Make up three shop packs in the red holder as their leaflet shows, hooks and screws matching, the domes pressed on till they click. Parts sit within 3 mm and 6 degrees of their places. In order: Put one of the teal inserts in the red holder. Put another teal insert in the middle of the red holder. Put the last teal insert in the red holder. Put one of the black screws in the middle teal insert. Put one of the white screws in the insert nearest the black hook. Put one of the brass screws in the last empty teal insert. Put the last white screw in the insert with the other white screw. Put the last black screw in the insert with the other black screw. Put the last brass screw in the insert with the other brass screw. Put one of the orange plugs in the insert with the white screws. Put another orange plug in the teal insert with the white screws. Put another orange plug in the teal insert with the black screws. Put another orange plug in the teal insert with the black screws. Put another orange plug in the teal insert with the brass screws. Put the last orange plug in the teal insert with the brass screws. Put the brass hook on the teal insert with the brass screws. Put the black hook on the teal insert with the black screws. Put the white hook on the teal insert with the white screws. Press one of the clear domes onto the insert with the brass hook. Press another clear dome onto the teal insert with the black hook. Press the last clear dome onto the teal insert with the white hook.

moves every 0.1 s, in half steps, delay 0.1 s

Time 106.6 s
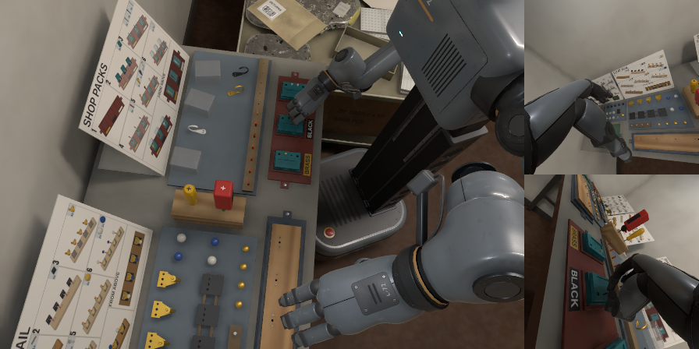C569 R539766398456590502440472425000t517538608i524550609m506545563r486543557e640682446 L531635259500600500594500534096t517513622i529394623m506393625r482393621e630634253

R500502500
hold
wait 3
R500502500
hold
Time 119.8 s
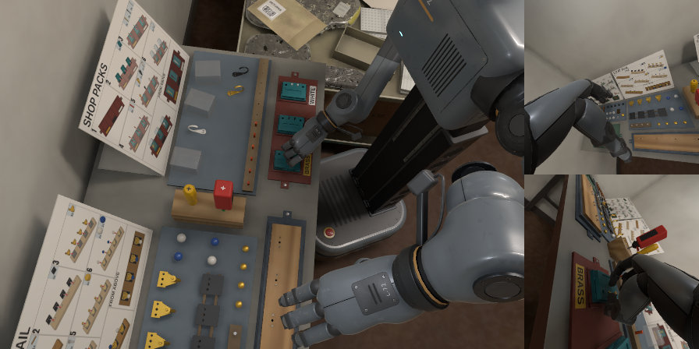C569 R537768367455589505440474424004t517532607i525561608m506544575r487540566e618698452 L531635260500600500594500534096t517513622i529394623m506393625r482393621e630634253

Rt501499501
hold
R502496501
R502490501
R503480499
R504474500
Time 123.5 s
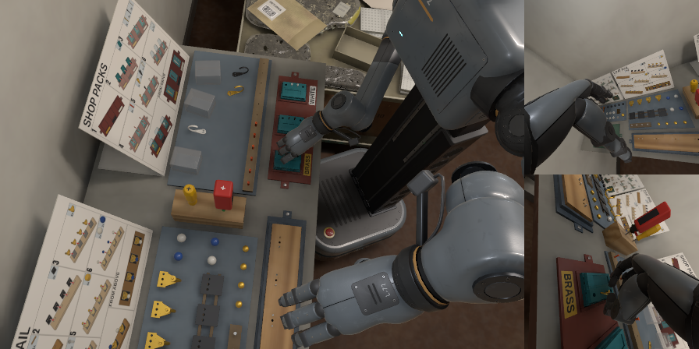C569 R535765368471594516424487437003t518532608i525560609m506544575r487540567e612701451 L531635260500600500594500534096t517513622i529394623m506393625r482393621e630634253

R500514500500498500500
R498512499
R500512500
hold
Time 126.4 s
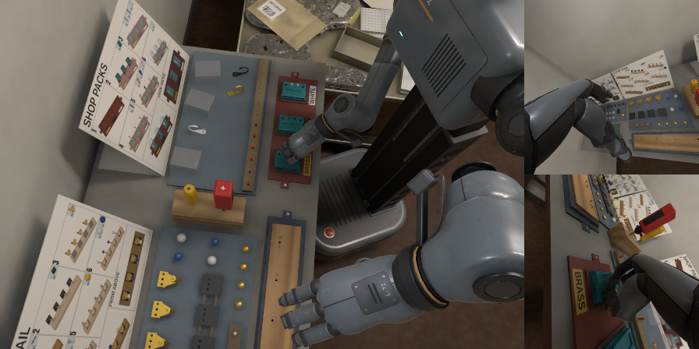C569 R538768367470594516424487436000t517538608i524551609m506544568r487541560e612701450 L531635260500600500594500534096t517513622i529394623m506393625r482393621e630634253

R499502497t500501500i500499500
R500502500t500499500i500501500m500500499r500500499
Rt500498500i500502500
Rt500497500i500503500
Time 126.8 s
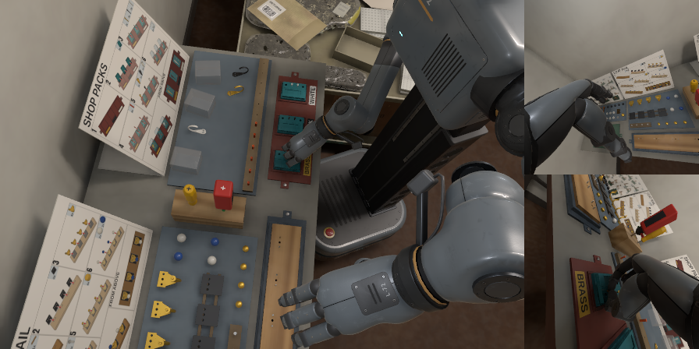C569 R538768366470594516424487436000t517538608i524552608m506544567r487542560e612701450 L531635260500600500594500534096t517513622i529394623m506393625r482393621e630634253

Rt500497500i500503500
Rt500493500i500507500m500500501r500500501
Rt500493501m500500504r500499504
Rt500493501i500505501m500500506r500499505
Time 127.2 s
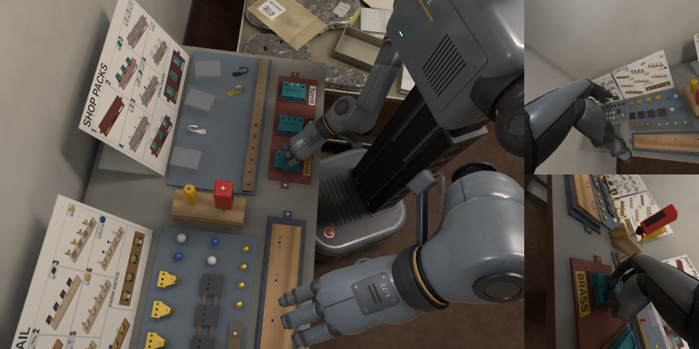C569 R538768366470594516424487436002t517532607i525558608m506544568r487541561e612701450 L531635259500600500594500534096t517513622i529394623m506393625r482393621e630634253

Rt500495501m500500506r500499505
hold
Rt501497501r500500502
Rm500500501
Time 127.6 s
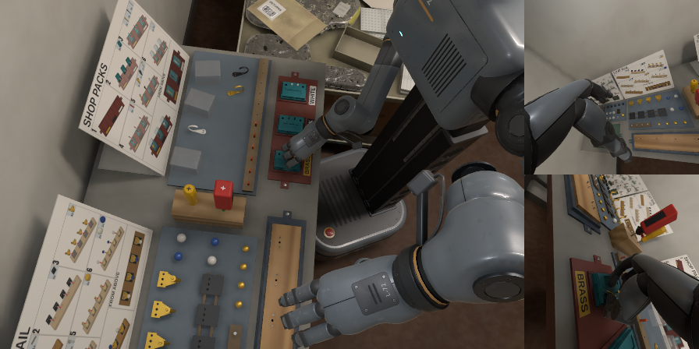C569 R538768366470594516424487436006t517529607i525560609m506544574r487540566e612701450 L531635259500600500594500534096t517513622i529394623m506393625r482393621e630634253

Rr500500501
hold
Rt501499501
hold
R499498502498500495500
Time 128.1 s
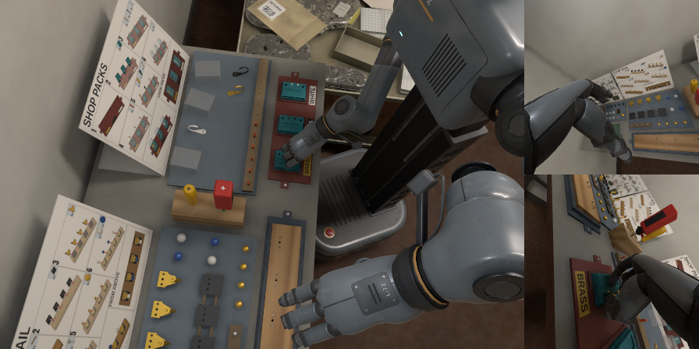C569 R538768366470594516424487436006t517529607i525560609m506544575r487540567e612701450 L531635260500600500594500534096t517513622i529394623m506393625r482393621e630634253

R497496501493500489500t500500501
R495490502490500481500
R492484504486500475500t499503500
R490482503485500473500
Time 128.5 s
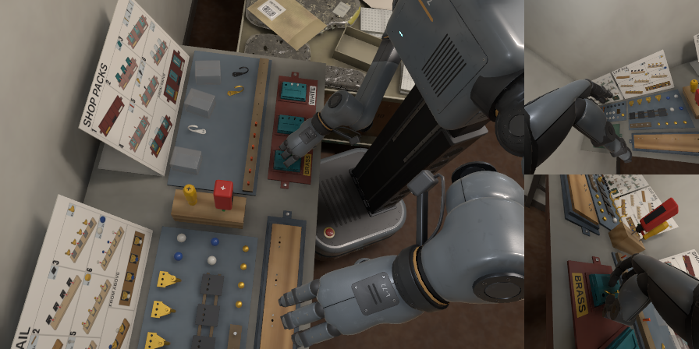C569 R538766367484598508423493437006t517529608i525560609m506544575r487540567e611701452 L531635259500600500594500534096t517513622i529394623m506393625r482393621e630634253

R490486503486500475500
R492490504490500481500
R495492502494500487500
R498496499496500492500
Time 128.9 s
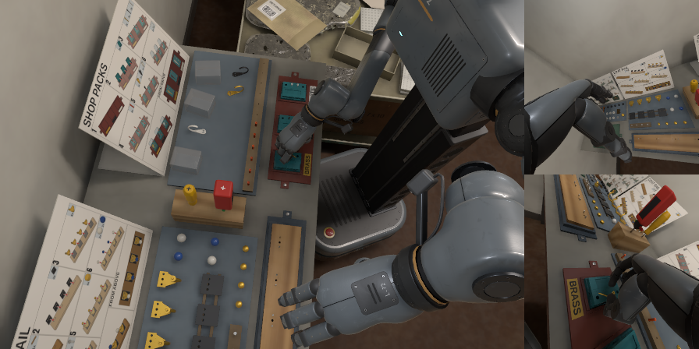C569 R537764367498600500423499437004t517531608i525560609m506544575r487540567e606701455 L531635260500600500594500534096t517513622i529394623m506393625r482393621e630634253

R500498500
hold
R499500502498500499500
hold
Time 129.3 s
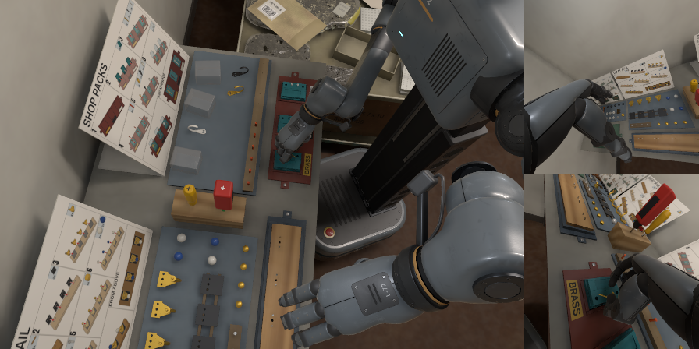C569 R537764367500600499423499437004t517531608i525560609m506544575r487540567e606701456 L531635259500600500594500534096t517513622i529394623m506393625r482393621e630634253

R500500500
hold
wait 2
R500502500500506500500
R499504502500514500500
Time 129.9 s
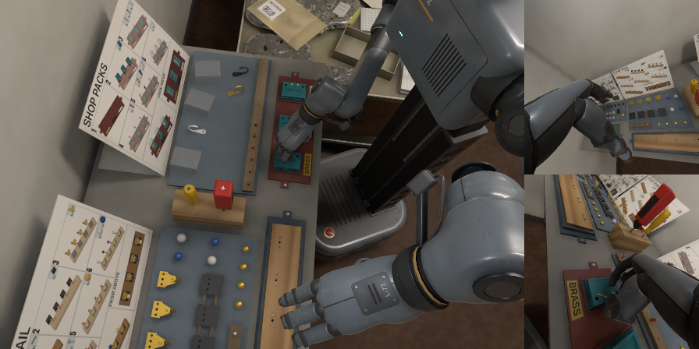C569 R536764367500600499422499437004t517531608i525560609m506544575r487540567e606701455 L531635259500600500594500534096t517513622i529394623m506393625r482393621e630634253

R503506503500522500500
R503508503502528501500e527500474
R504506501502528501500e510502485
R502506501500524500500
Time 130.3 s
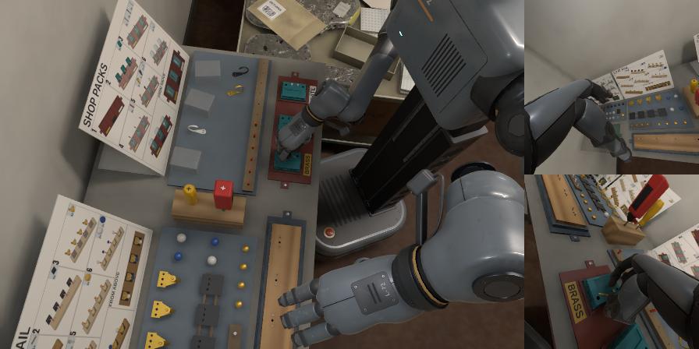C569 R537765368500600499412500452004t517531608i525560609m506544575r487540567e611701450 L531635259500600500594500534096t517513622i529394623m506393625r482393621e630634253

R499508502500514500500e503500493
R499512502500506500500e490502503
R499514502e490502505
R500514500
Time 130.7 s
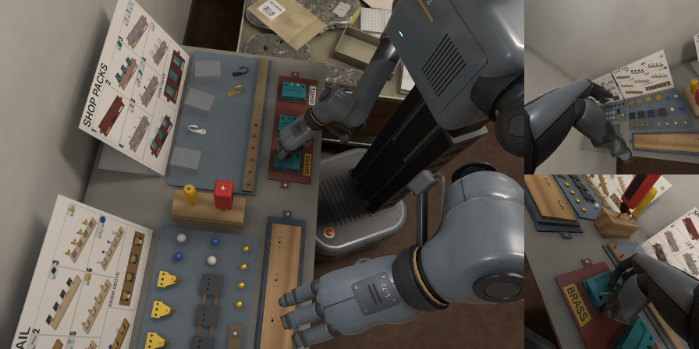C569 R537768368500600499408500461004t517531608i525560609m506544575r487540567e611702450 L531635260500600500594500534096t517513622i529394623m506393625r482393621e630634253

hold
R500502500
Rt500502500i499497500
Rt500504500i499495500
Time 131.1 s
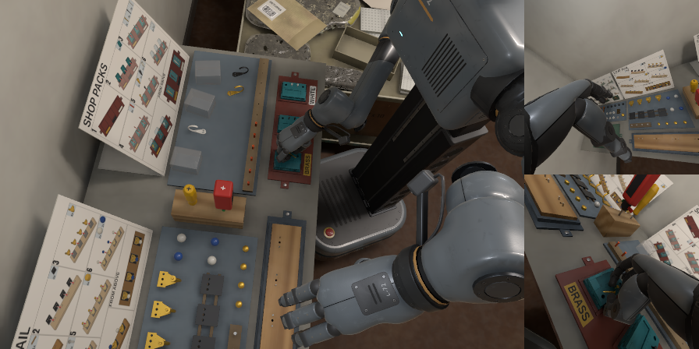C569 R537769368500600499408500461003t517532608i525560609m506544575r487540567e611702449 L531635259500600500594500534096t517513622i529394623m506393625r482393621e630634253

Ri499495500
Rt500504500i499494500
Rt500504500i499494500
hold
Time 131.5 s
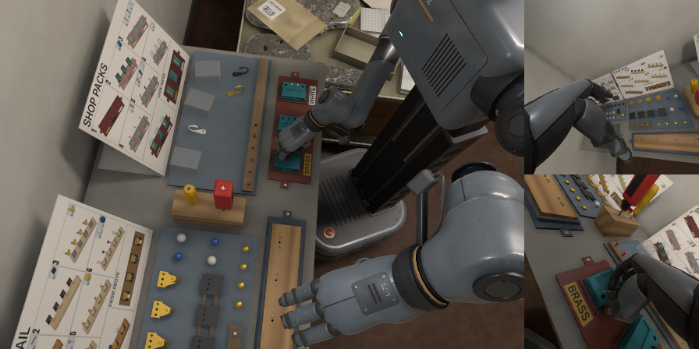C569 R537769368500600499408500461000t517536608i524552609m506544575r487540567e611702450 L531635260500600500594500534096t517513622i529394623m506393625r482393621e630634253

Rt501504499
Rt501504499
Rt501505499
Rt500500499i500498499
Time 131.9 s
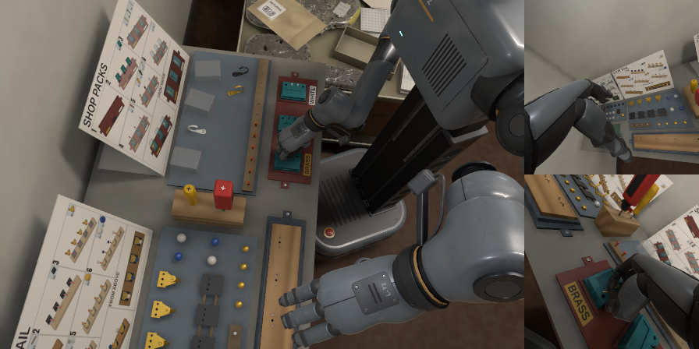C569 R537769368500600499408500461000t517539608i524551610m506544575r487540567e611702450 L531635260500600500594500534096t517513622i529394623m506393625r482393621e630634253

Rt501502498i500496497m500500498r500500498
Ri500495497m500500497r500500497
Rt501503498m500500497
R500498500m500500497r500500497
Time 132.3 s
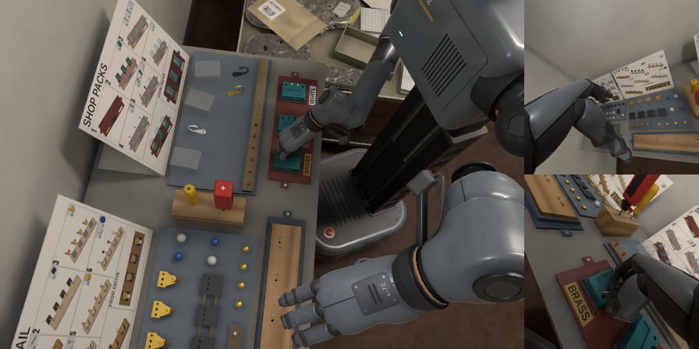C569 R537769368500600499408500461000t517538607i524550609m506544572r487540564e611702449 L531635260500600500594500534096t517513622i529394623m506393625r482393621e630634253

R500494500m500500497r500500497
R500488500
R500482500500498500500t501504499m500500497r500501498
R498480499500492500500
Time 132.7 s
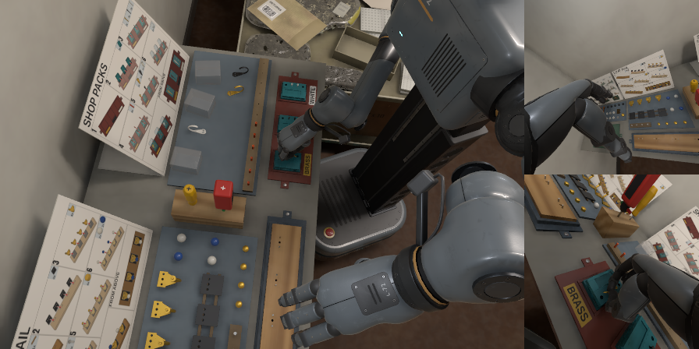C569 R537766368500600499408500460000t517538607i524549609m506544569r487541561e611702450 L531635259500600500594500534096t517513622i529394623m506393625r482393621e630634253

R494486500500482500500
R491494501500472500500m500500499r500501498
R489496500500468500500
R489498500500466500500
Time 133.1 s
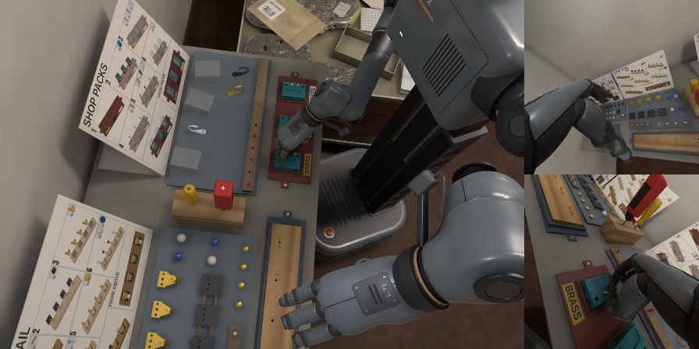C569 R535765368500600499417500444000t517539607i524550609m506544567r487542559e604702456 L531635260500600500594500534096t517513622i529394623m506393625r482393621e630634253

R489498500500466500500
R489498500500468500500
R492496499499472497500
R494498500499478497500
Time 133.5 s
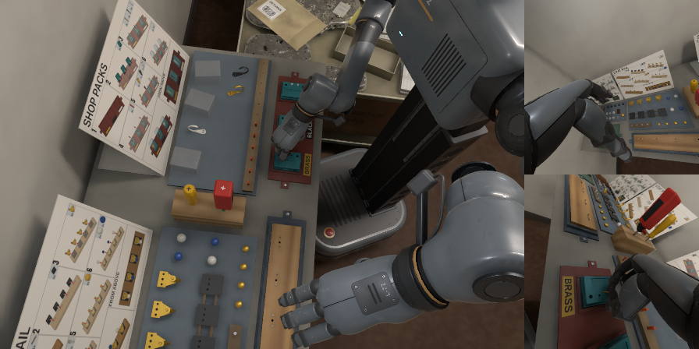C569 R533764368500600499434500425000t517539607i524550609m506544567r487542559e592701464 L531635260500600500594500534096t517513622i529394623m506393625r482393621e630634253

R496500500500484500500
R496498499500490500500
R498498499
hold
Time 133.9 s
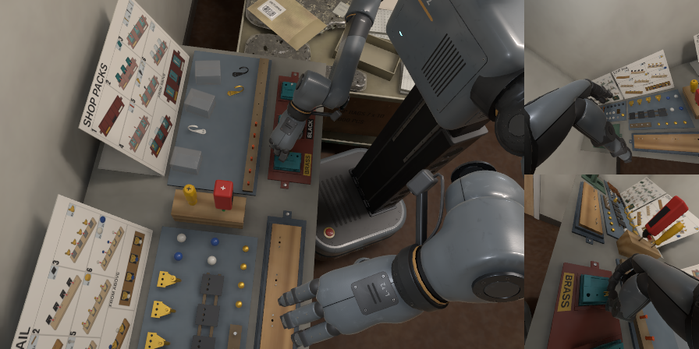C569 R533764367501600499440500420000t517539607i524550609m506544567r487542559e587700466 L531635260500600500594500534096t517513622i529394623m506393625r482393621e630634253

hold
R500500500500498500500
hold
hold
hold
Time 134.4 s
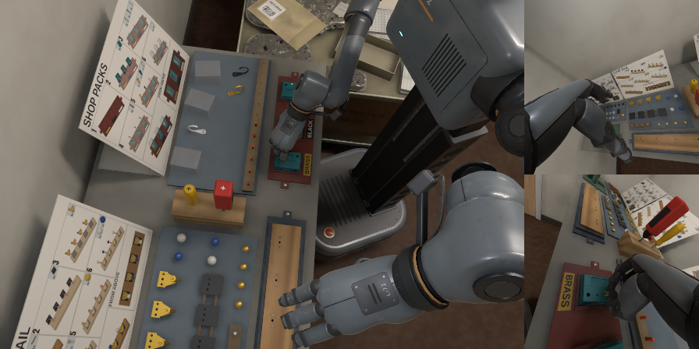C569 R533764367501600499441500419000t517539607i524550609m506544567r487542559e586700466 L531635260500600500594500534096t517513622i529394623m506393625r482393621e630634253

hold
hold
R500498500500500506500
R502498501501500513500
R506498500502500522500
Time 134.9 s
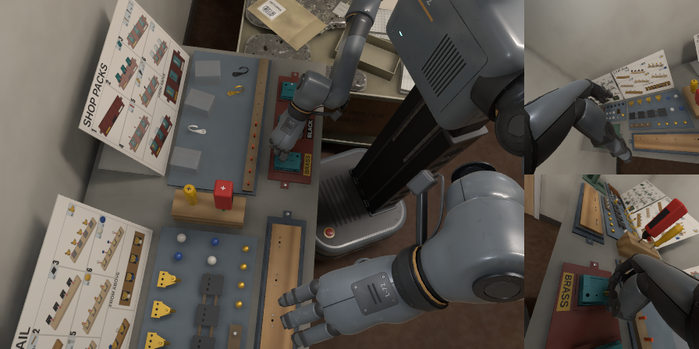C569 R532764368496600500441497419000t517539607i524550609m506544567r487542559e588700466 L531635260500600500594500534096t517513622i529394623m506393625r482393621e630634253

R507496498503500531500
R509494499504502536500
R509494499503500537500e565496480
R507496498503500537500e562494478
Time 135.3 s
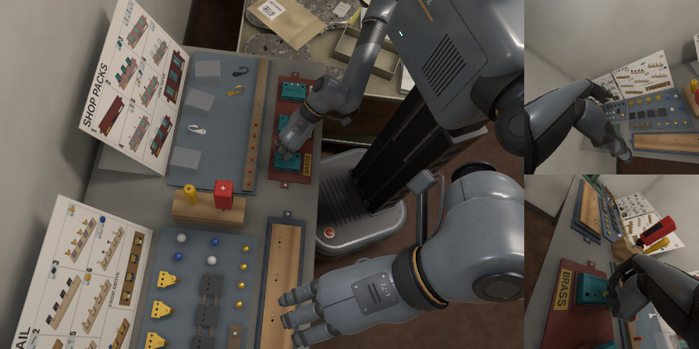C569 R533762367470596503443484419000t517539607i524549609m506544567r487542559e602700462 L531635259500600500594500534096t517513622i529394623m506393625r482393621e630634253

R505498498503500537500
R506498500506500536500e551492477
R506498500506500536500
R505500498504500534500
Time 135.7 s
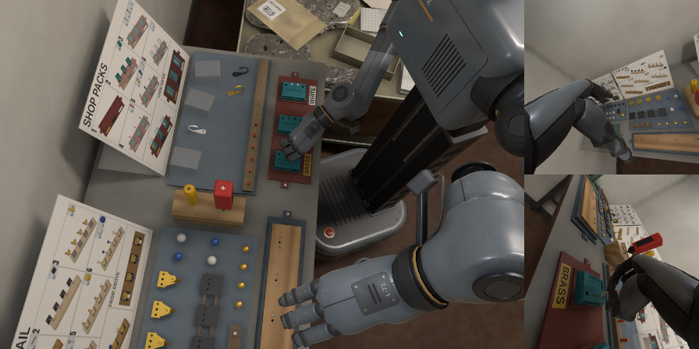C569 R533761367445583506448472419000t517539607i524549609m506544567r487542559e612698458 L531635259500600500594500534096t517513622i529394623m506393625r482393621e630634253

R504500500502500529500
R502498501500498523500
R500498500500498517500
R500500500501500509500
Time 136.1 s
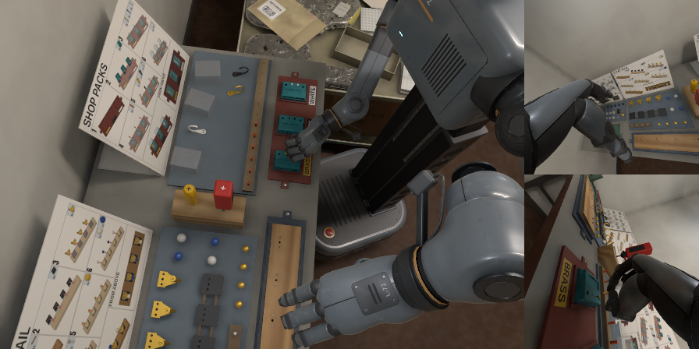C569 R534760367431572507455465418000t517539607i524549609m506544567r487542559e607699461 L531635260500600500594500534096t517513622i529394623m506393625r482393621e630634253

R500500500501500503500
hold
hold
hold
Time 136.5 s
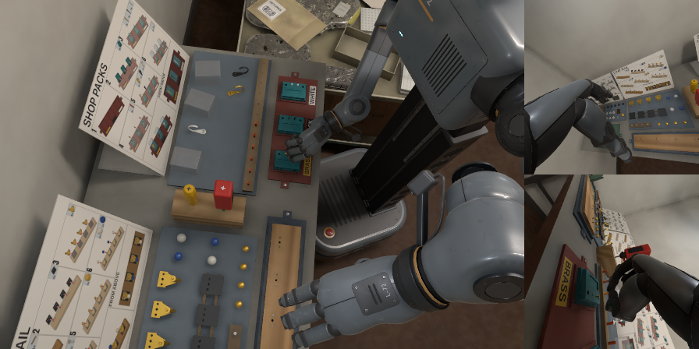C569 R534760367430571507455464418000t517539607i524549609m506544567r487542559e607699461 L531635259500600500594500534096t517513622i529394623m506393625r482393621e630634253

hold
hold
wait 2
R502498501500500506500r500500501
R502498501501500513500m500500501
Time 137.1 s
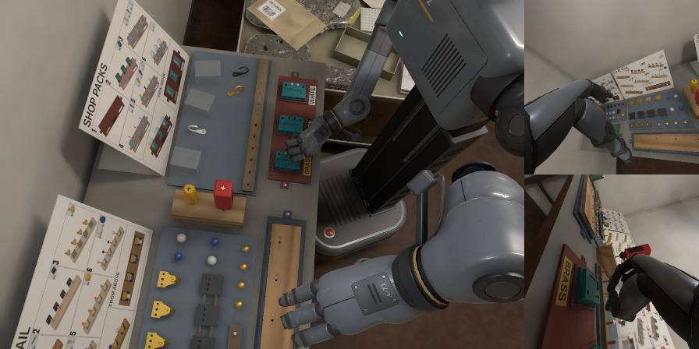C569 R534760367430571507455464418000t517539607i524549609m506544567r487542559e606699461 L531635259500600500594500534096t517513622i529394623m506393625r482393621e630634253

R504502501500502522500r500499502
R506502500500502528500
R506502500503500533500m500500501
R504500500502500535500
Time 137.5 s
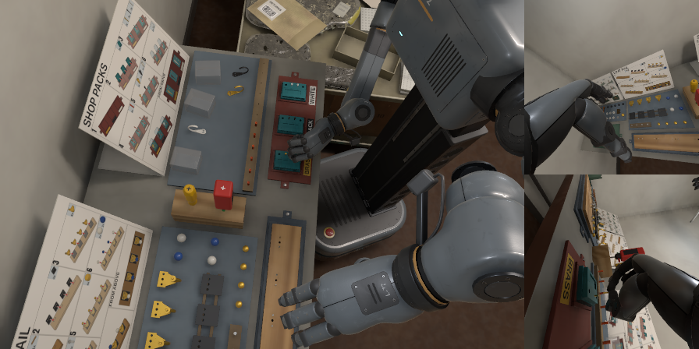C569 R535760367418557508462457418000t517539607i524549609m506544568r487541560e601701461 L531635260500600500594500534096t517513622i529394623m506393625r482393621e630634253

R504502500500502534500
R504504500502502535500
R504504501502500535500
R504504501501500532500
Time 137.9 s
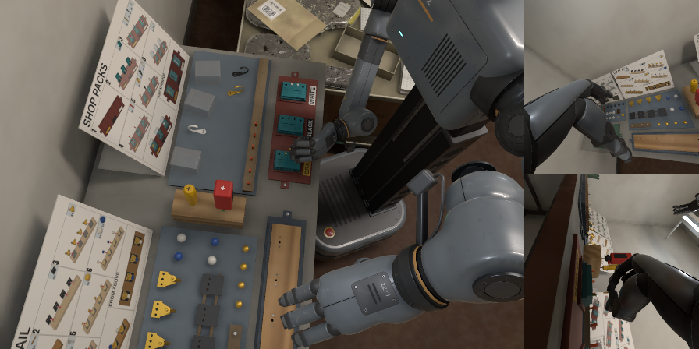C569 R535759367406533510474449418000t517539607i524549609m506544568r487541561e596704456 L531635260500600500594500534096t517513622i529394623m506393625r482393621e630634253

R502504501501502526500
R503506499501502520500
R503512499500500511500
R504516500
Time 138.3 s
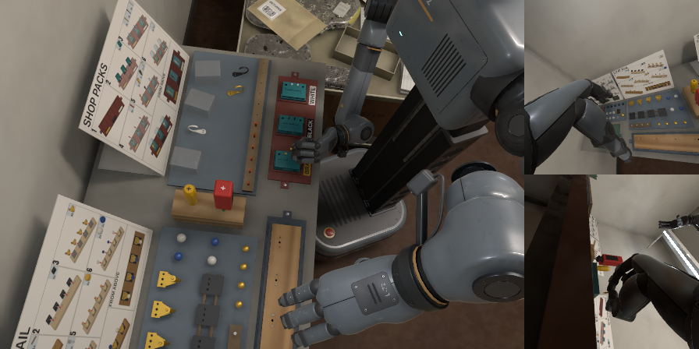C569 R536760367402515510483445418000t517539607i524549609m506544568r487541561e593706450 L531635260500600500594500534096t517513622i529394623m506393625r482393621e630634253

R502510501
hold
hold
R499504502
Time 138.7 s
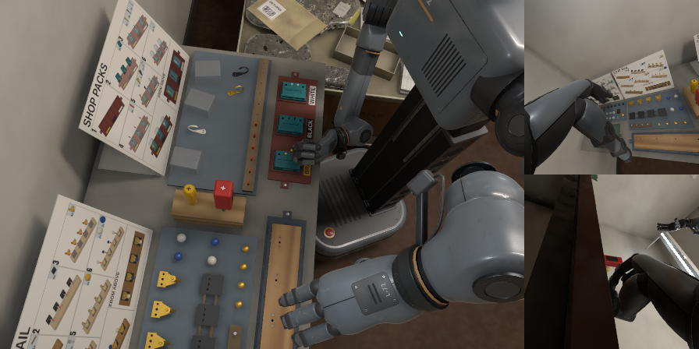C569 R537762367402515510484445418000t517539607i524549609m506544568r487541561e593706449 L531635260500600500594500534096t517513622i529394623m506393625r482393621e630634253

hold
R500502500
R503502499
hold
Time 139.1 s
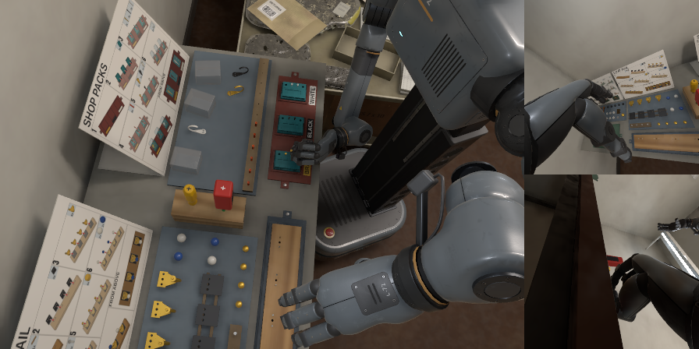C569 R537763367402515510484445418000t517539607i524549609m506544568r487541561e593707449 L531635260500600500594500534096t517513622i529394623m506393625r482393621e630634253

hold
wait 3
R500502500
R500504500
hold
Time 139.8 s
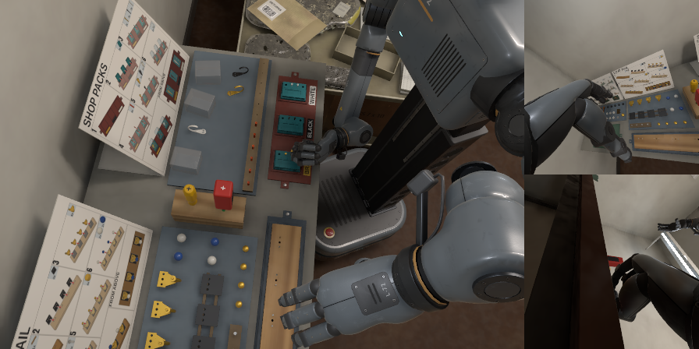C569 R537763367402515510484445418000t517539607i524549609m506544568r487541561e593707448 L531635260500600500594500534096t517513622i529394623m506393625r482393621e630634253

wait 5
R500502500
hold
hold
hold
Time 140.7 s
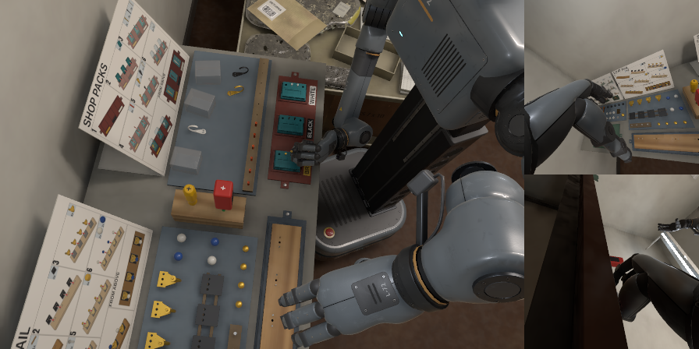C569 R537763367402515510484445418000t517539607i524549609m506544568r487541561e592707448 L531635260500600500594500534096t517513622i529394623m506393625r482393621e630634253

hold
hold
R499502502
R499504502
R500502500
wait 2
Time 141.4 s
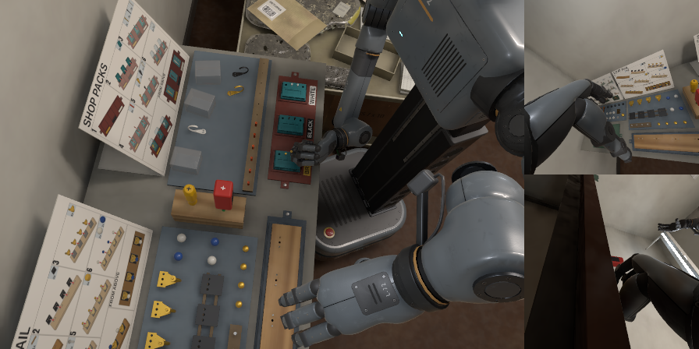C569 R537764367402515510484445418000t517539607i524549609m506544568r487541561e592707448 L531635260500600500594500534096t517513622i529394623m506393625r482393621e630634253

hold
hold
R500498500
hold
R503496499
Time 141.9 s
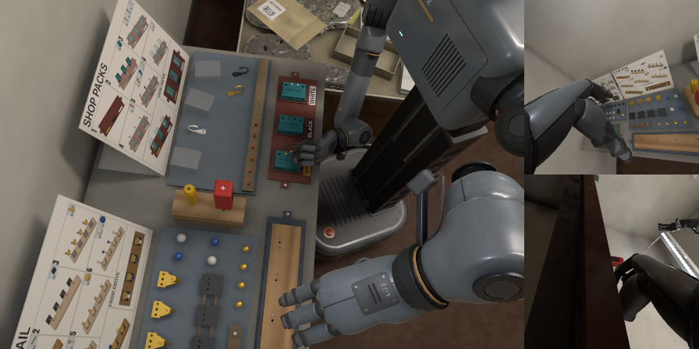C569 R537764367402515510484445418000t517539607i524549609m506544568r487541561e592707448 L531635260500600500594500534096t517513622i529394623m506393625r482393621e630634253

hold
R503500499
hold
hold
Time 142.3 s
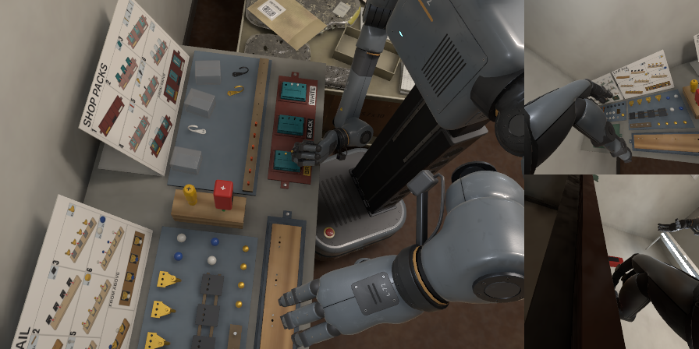C569 R537763367402515510484445418000t517539607i524549609m506544568r487541561e593707448 L531635260500600500594500534096t517513622i529394623m506393625r482393621e630634253

hold
hold
R500502500
R500504500
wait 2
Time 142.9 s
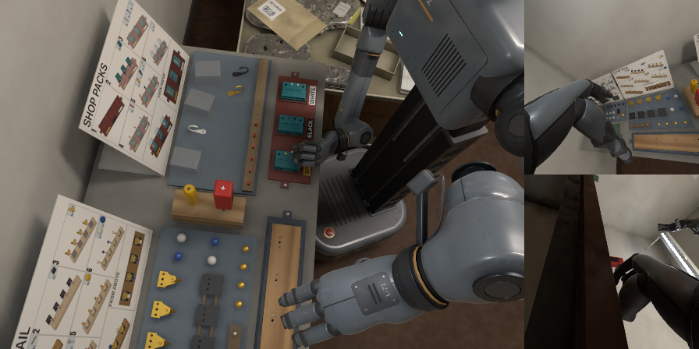C569 R537764367402515510484445418000t517539607i524549609m506544568r487541561e592707447 L531635260500600500594500534096t517513622i529394623m506393625r482393621e630634253

hold
hold
hold
R499498502
R499496502
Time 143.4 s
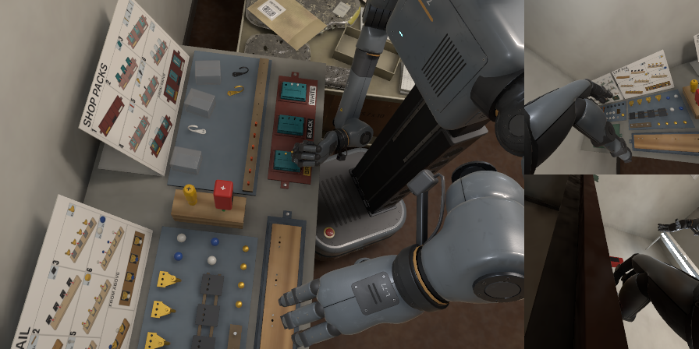C569 R537764367402515510484445418000t517539607i524549609m506544568r487541561e593707448 L531635260500600500594500534096t517513622i529394623m506393625r482393621e630634253

hold
R501500503
R501500503
hold
